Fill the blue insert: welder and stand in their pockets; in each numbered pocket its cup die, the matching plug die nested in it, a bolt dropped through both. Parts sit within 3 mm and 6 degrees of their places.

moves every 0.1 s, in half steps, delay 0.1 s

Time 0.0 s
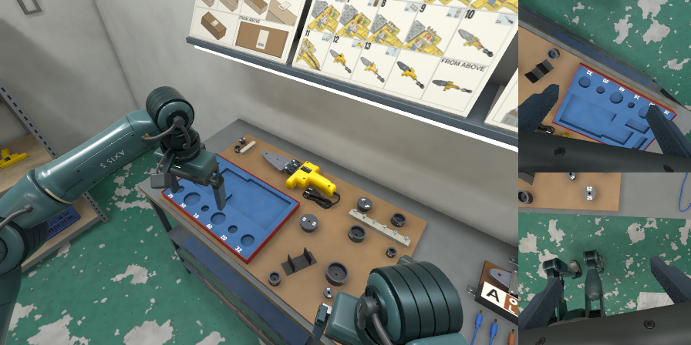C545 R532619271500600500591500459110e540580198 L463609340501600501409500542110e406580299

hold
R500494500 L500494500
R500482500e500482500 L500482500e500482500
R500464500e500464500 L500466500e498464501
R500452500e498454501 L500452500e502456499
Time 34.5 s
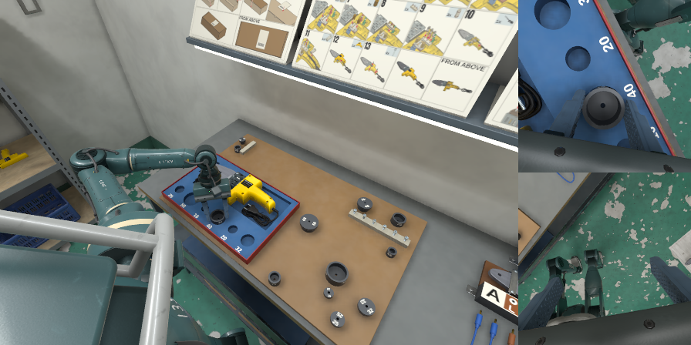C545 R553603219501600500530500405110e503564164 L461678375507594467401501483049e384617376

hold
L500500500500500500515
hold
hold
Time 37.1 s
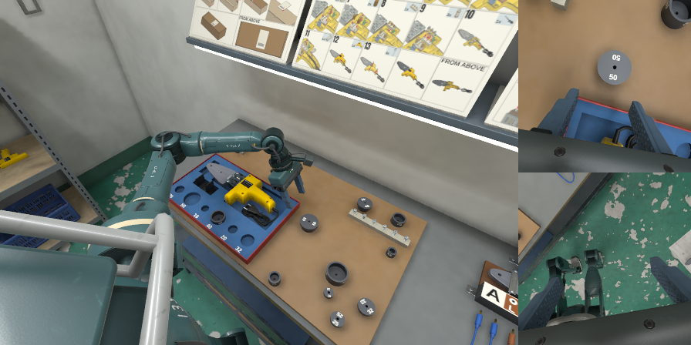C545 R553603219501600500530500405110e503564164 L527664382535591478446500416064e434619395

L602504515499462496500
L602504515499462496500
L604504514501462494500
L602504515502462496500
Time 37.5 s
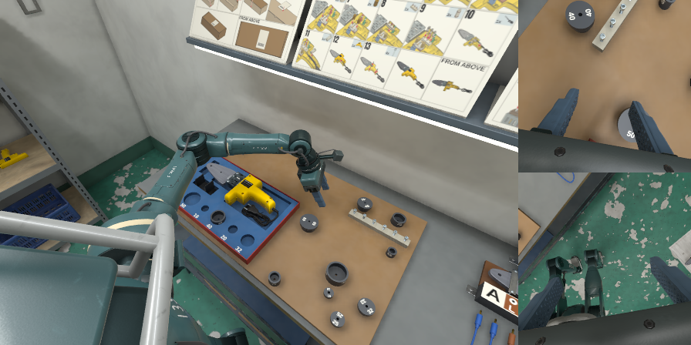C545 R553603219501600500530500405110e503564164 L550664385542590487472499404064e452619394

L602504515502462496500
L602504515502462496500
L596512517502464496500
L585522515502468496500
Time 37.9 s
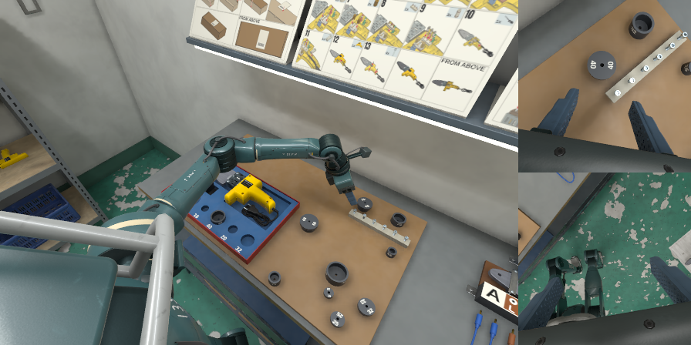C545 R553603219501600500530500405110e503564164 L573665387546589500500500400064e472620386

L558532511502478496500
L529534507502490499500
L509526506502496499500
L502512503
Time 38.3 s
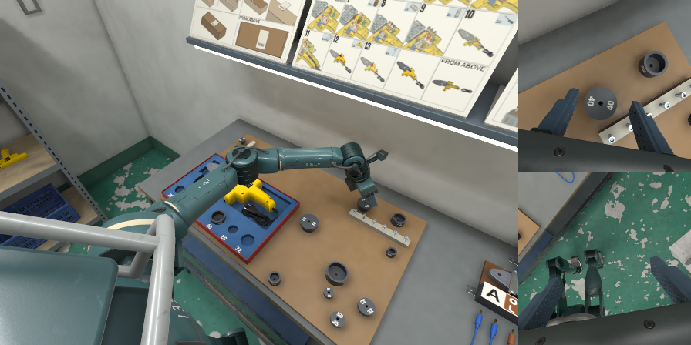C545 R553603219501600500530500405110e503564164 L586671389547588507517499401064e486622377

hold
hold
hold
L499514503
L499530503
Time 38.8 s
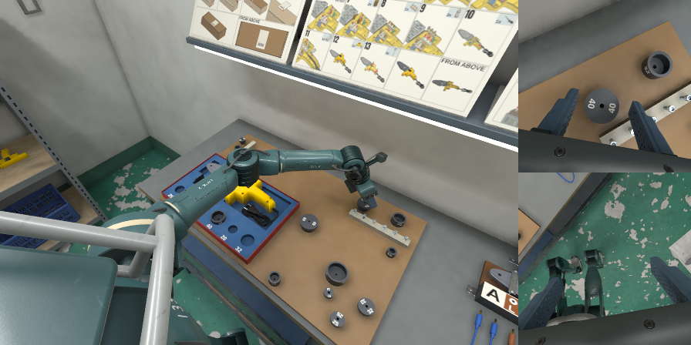C545 R553603219501600500530500405110e503564164 L586672390547588508517500401064e486623377

L500536500
L499530498
L500516500
hold
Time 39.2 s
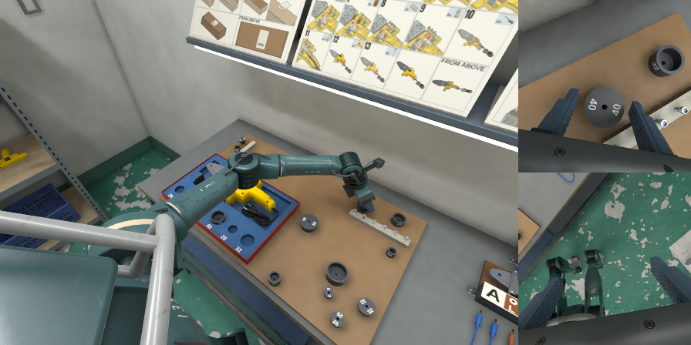C545 R553603219501600500530500405110e503564164 L586679390547588508517500401064e486626377

hold
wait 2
L500500500500500500474
hold
hold
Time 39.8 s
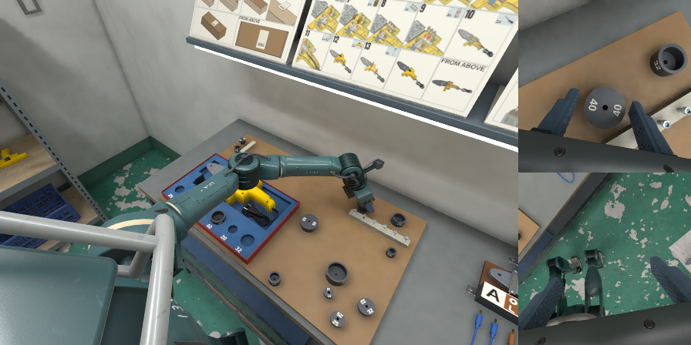C545 R553603219501600500530500405110e503564164 L586679390547588508517500401060e486626377

hold
L500500500
hold
L500490500
L500470500
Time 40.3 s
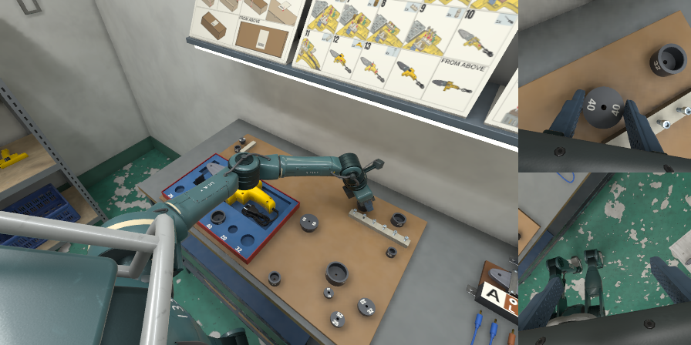C545 R553603219501600500530500405110e503564164 L586679390547588508517500401050e486626377

L497444499
L493422497500502500500
Re499500498 L472424497500506500500e472460524
L441442494500512500500
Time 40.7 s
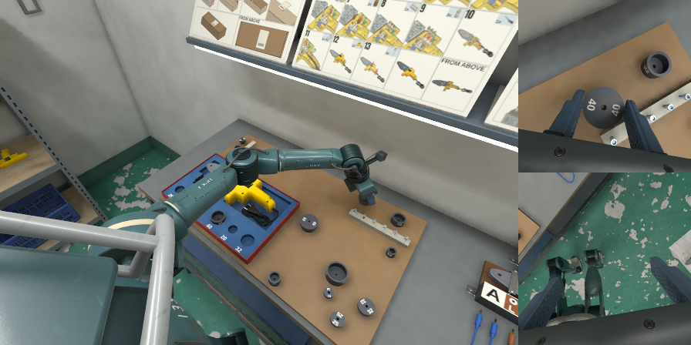C545 R553603219501600500530500405110e503564164 L585669390547588508517500401050e485621378

L413468494500516500500
L400488491498520501500
L394498490498522501500
L393502488498522501500
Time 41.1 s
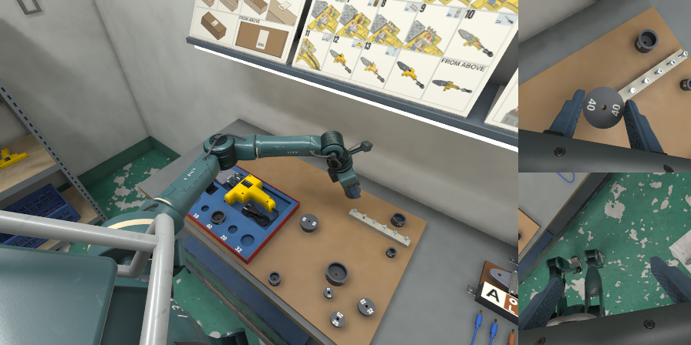C545 R553603219501600500530500405110e503564164 L569660388548588503506500400050e467617389

L391500489500522500500
L391500489500522500500
L392502491498522501500
L394502490498522501500
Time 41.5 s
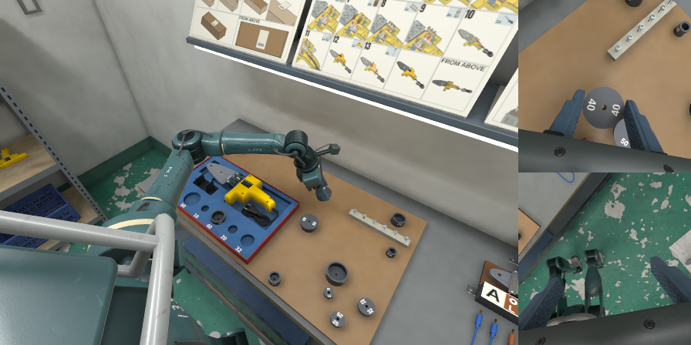C545 R553603219501600500530500405110e503564164 L545660386548587496489501401050e444618395

L393502488501522502500
L391500489501522502500
L391500489498522501500
L391500489498522501500
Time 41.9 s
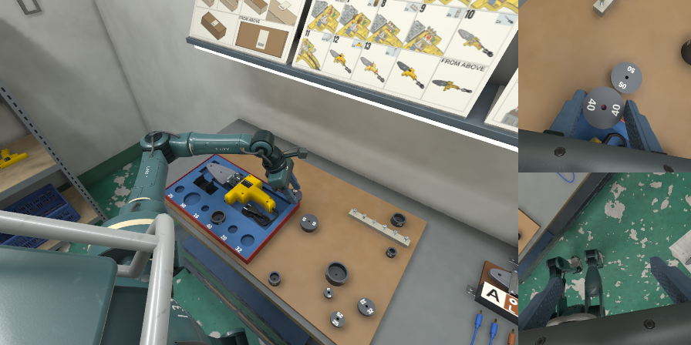C545 R553603219501600500530500405110e503564164 L522661384546588488474501404050e421618394

L391502489500522500500e399502465
L390502490500522500500e400504456
L391500492498522501500e406506450
L391500492498522501500e415504442
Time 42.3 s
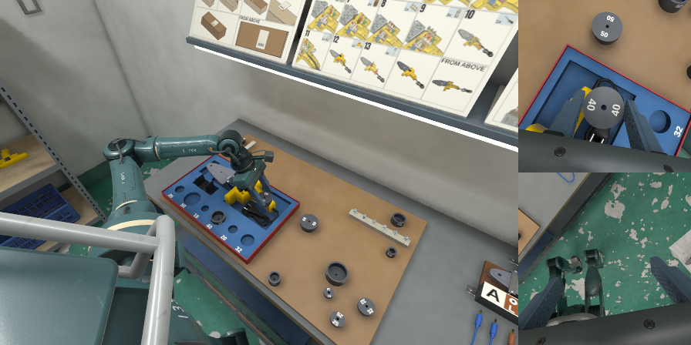C545 R553603219501600500530500405110e503564164 L498661381544588481459501409050e399618386

L391502489500522500500e420510436
L391500489501522502500e425508432
L397508490499522503500e435510433
L406524494498520501500e443508434
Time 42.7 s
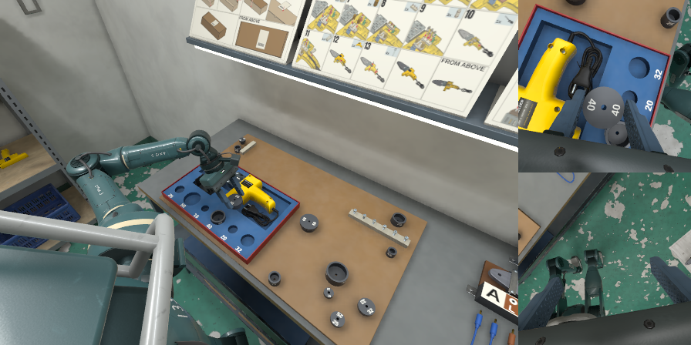C545 R553603219501600500530500405110e503564164 L474661379540588475444501417050e380620372

L432534496500514500500e460510448
L463538499e481508472
L488530501e493502490
L496516501498502501500e500500500
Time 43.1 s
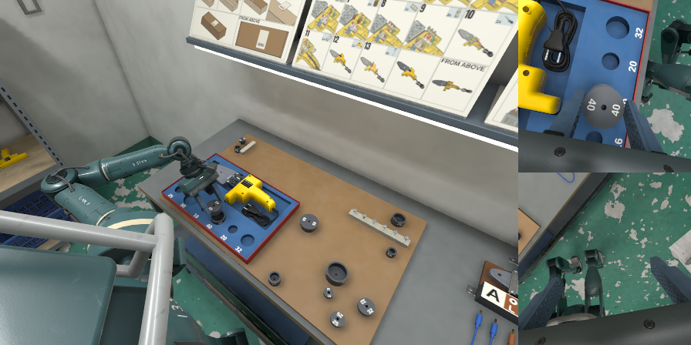C545 R553603219501600500530500405110e503564164 L460668378537588471436501423050e372622361

L500502500500502500500e497498499
L500498500
hold
hold
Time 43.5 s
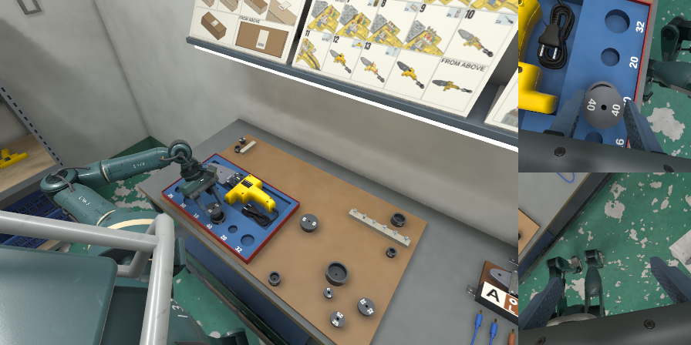C545 R553603219501600500530500405110e503564164 L459670378537588470435501424050e372622361

hold
L502500499
L507500496
L510502493
L510502493
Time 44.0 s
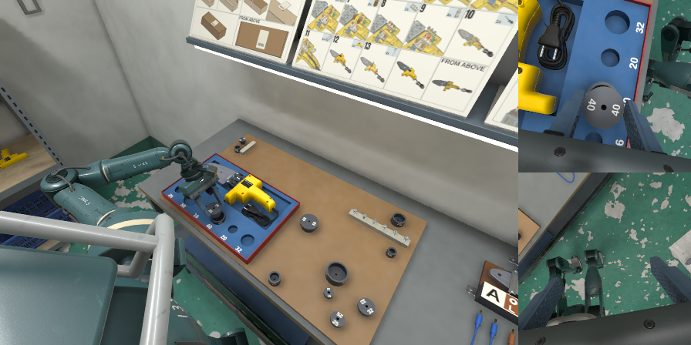C545 R553603219501600500530500405110e503564164 L460670377537588470436501424050e372622362

L507502493
L505504497
L502508499
L500510500
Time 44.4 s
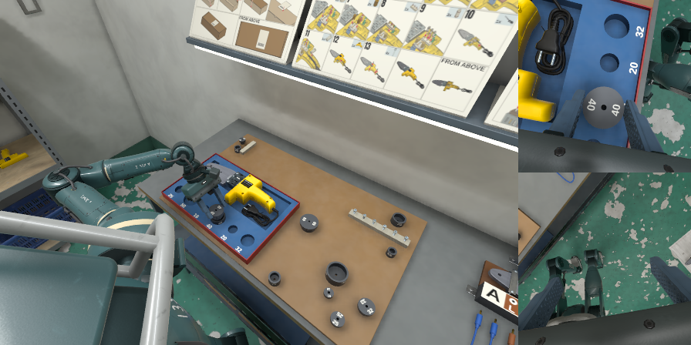C545 R553603219501600500530500405110e503564164 L461670376537588470435501424050e372622363

L500510500
L500510500
L500510500
L500510500
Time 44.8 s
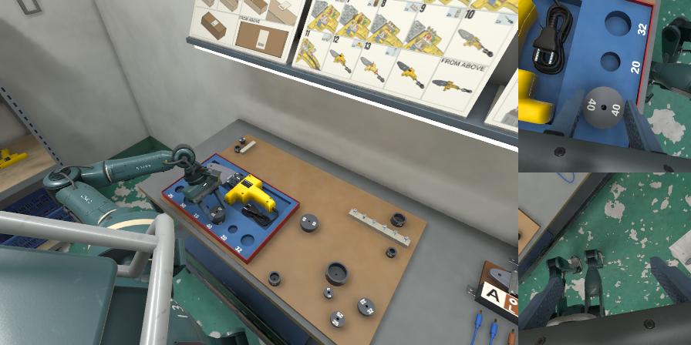C545 R553603219501600500530500405110e503564164 L461673376537588470435501424050e373622363

L500510500
L500510500
L500508500
hold
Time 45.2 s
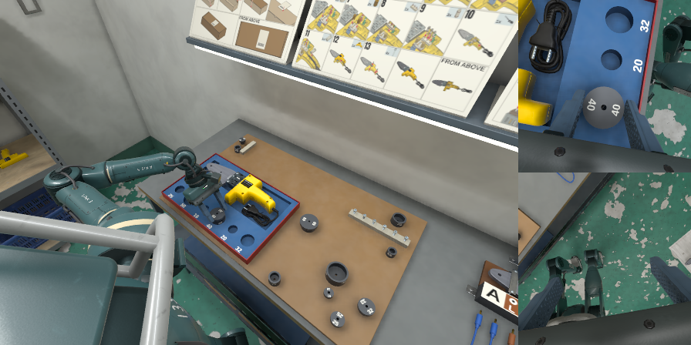C545 R553603219501600500530500405110e503564164 L461675376537588470435501424050e373622363

hold
L500500500500500500513
hold
hold
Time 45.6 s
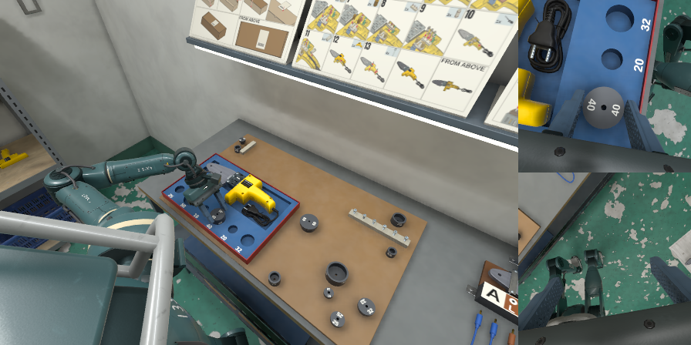C545 R553603219501600500530500405110e503564164 L462676376537588470435501424055e373621363

hold
hold
L500498500
L500496500
L500484500
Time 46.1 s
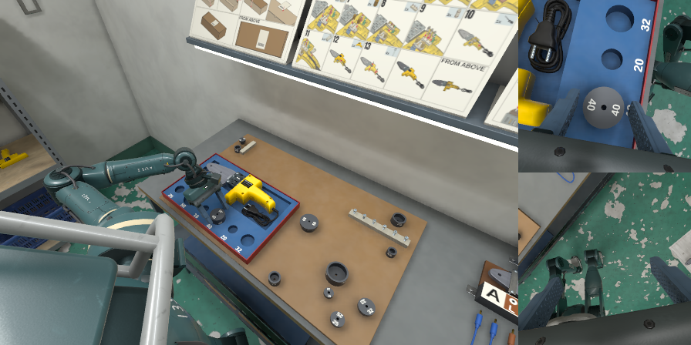C545 R553603219501600500530500405110e503564164 L462675376537588470435501424063e373621363

L499468503500498500500
L501452516500492500500e500504500
L504442538500486500500
L510454561500478500500
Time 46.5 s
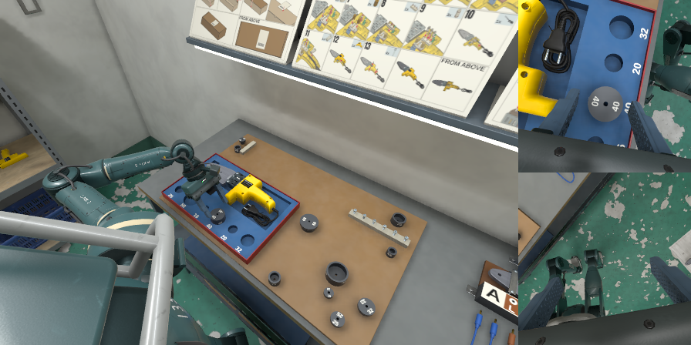C545 R553603219501600500530500405110e503564164 L462667379538588472439501421063e373621363

L512480581500470500500
L513498590500468500500
L511504591500466500500e522500526
L511504591500466500500e522504526
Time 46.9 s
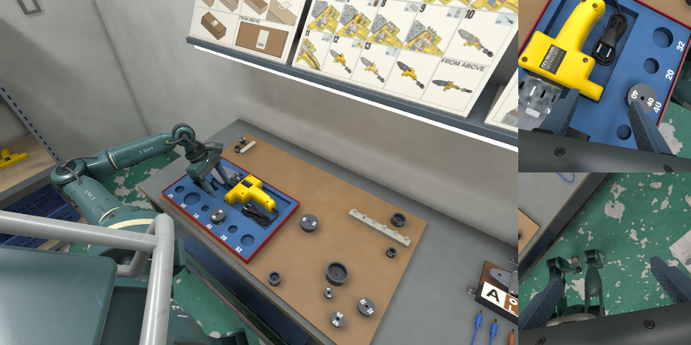C545 R553603219501600500530500405110e503564164 L464663396543588480457501410063e376620367

L511504591500466500500
L511504591502466499500
L511504591502466499500
L510504590501466502500
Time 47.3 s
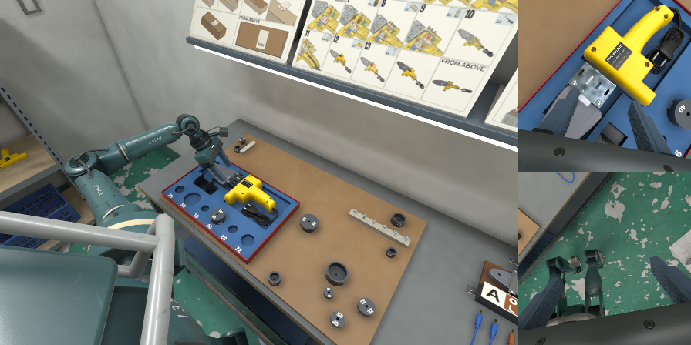C545 R553603219501600500530500405110e503564164 L466664417547588492482500402063e382620373

L511504591501466502500e533498531
L510504593502466499500e535502530
L509504591502466499500e537500530
L509504591500466500500e543496531
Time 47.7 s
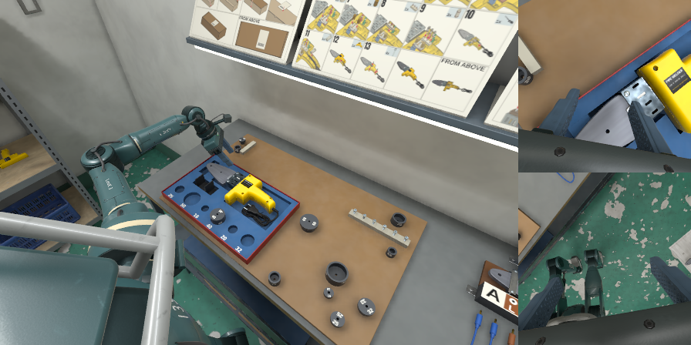C545 R553603219501600500530500405110e503564164 L469664437548588504508500400063e389619380

L510506593501466502500e549496530
L510504593503466501500e552498530
L509504591502466499500e556500529
L507514585502468499500e560502527
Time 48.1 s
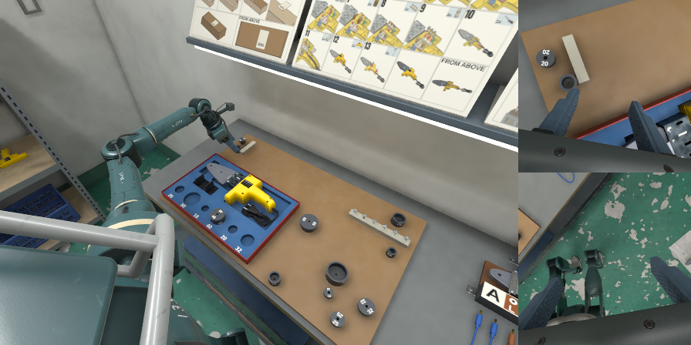C545 R553603219501600500530500405110e503564164 L471665457545588515533500405063e400618387

L507530575501470502500
L505536554501478502500
L504538527
L500528507
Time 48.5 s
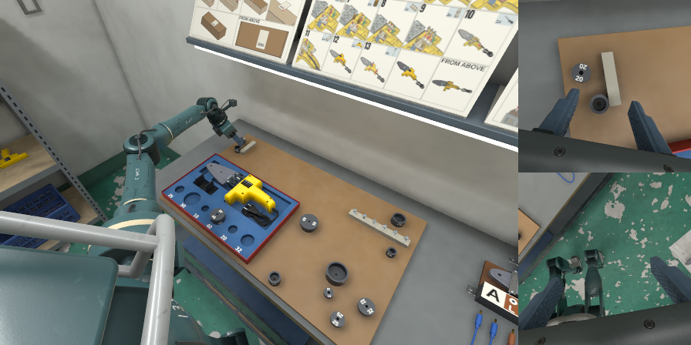C545 R553603219501600500530500405110e503564164 L472671470542588523549499413063e413619392

hold
hold
hold
hold
L500514500500500500482
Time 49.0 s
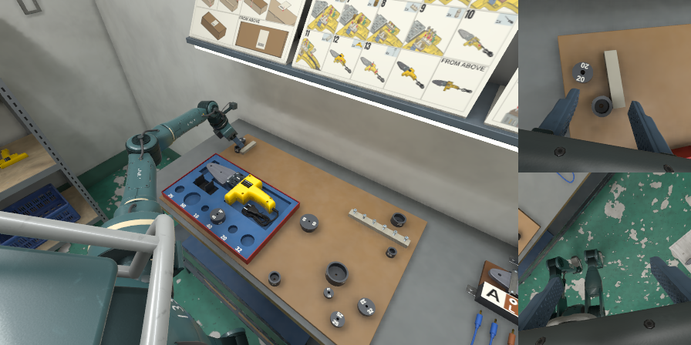C545 R553603219501600500530500405110e503564164 L472674471541588524550500413063e414619392

L500528500
L500532500
L500526500
L499514498
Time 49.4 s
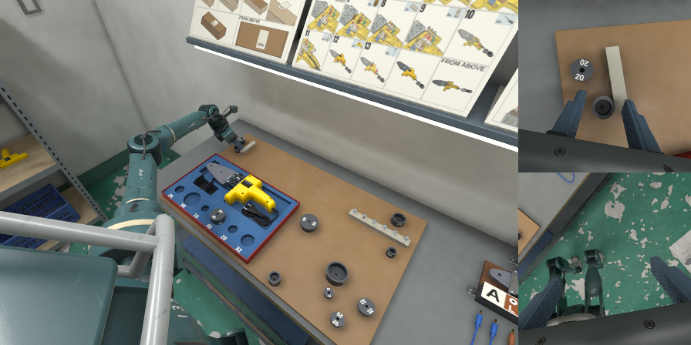C545 R553603219501600500530500405110e503564164 L472678471542588524550500413046e415619393

hold
L500500500
hold
hold
L500500500
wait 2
L500500500500500500474
hold
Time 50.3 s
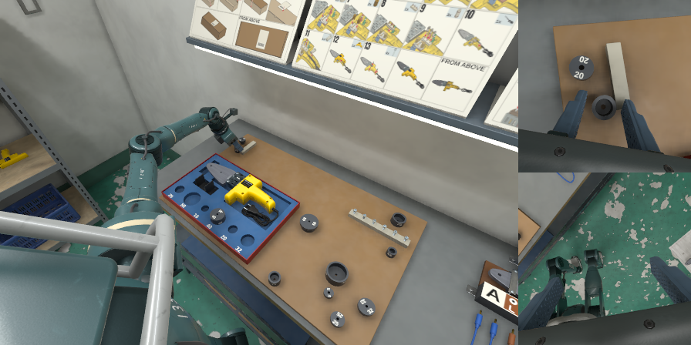C545 R553603219501600500530500405110e503564164 L472681471541588524550500413045e415620393

hold
hold
hold
hold
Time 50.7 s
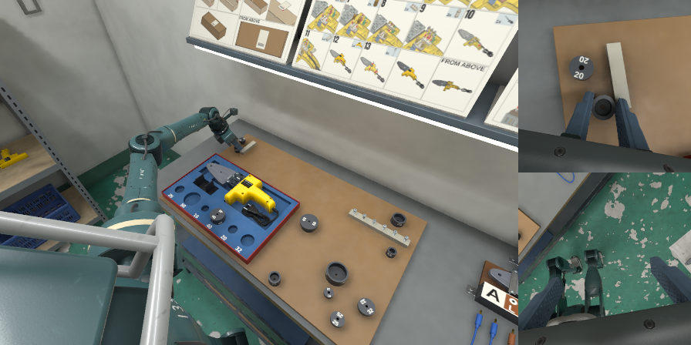C545 R553603219501600500530500405110e503564164 L472681471541588524550500413028e415620393

L500488500
L500468500
L501446497
L500428493500502500500
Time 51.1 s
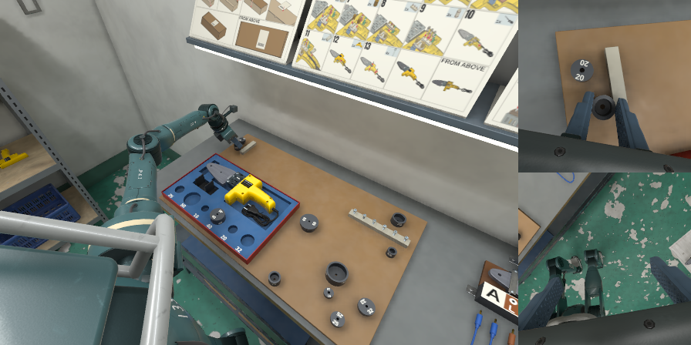C545 R553603219501600500530500405110e503564164 L472677471542588524550500413028e414619392

L500428471500510500500
L503444437500524500500
L504466410500534500500
Re502500499 L503486394499540498500e437506471
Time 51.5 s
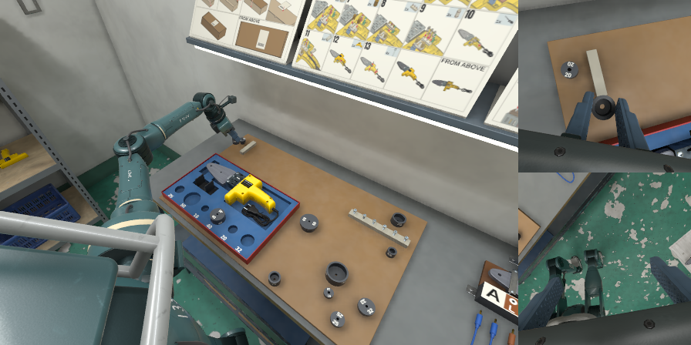C545 R553603219501600500530500405110e503564164 L472662462544588519539501408028e408618390

L503500387497544499500e441510470
L505502386497546499500e451508470
L502502385498544501500e458506473
L502502385499544498500
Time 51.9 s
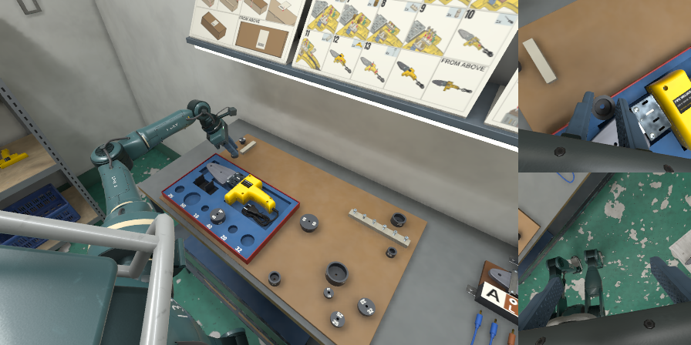C545 R553603219501600500530500405110e503564164 L473661437548588504508501400028e394619384

L502502385499546498500
L503502384498546501500
L502502385498544501500e477506480
L501502384497544499500e477508480
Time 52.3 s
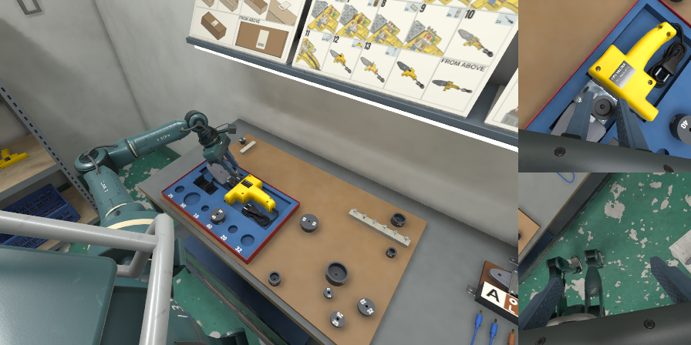C545 R553603219501600500530500405110e503564164 L473662412546588489475502403028e386619378

L502502385497544499500e482510484
L500502386498544501500
L500500386498544501500
L500500386497544499500
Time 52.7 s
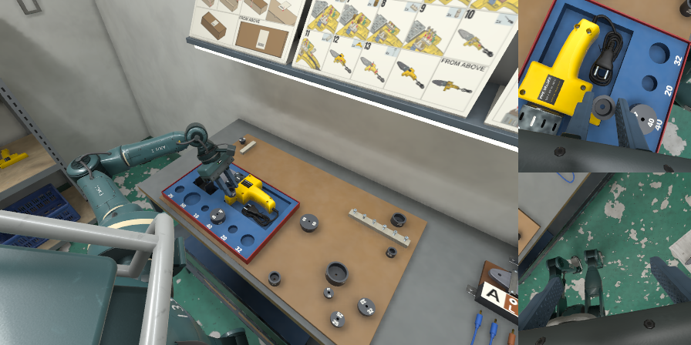C545 R553603219501600500530500405110e503564164 L473662391541588477448502414028e382621374

L499516399497540499500e496504498
L498540419497532499500e500508500
L500550447497520499500
L500548478500510500500
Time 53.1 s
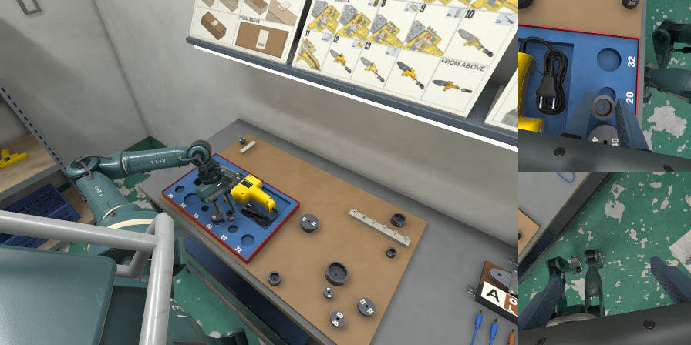C545 R553603219501600500530500405110e503564164 L473667368532588465425501434028e382622373

L499534496
hold
L500502500
hold
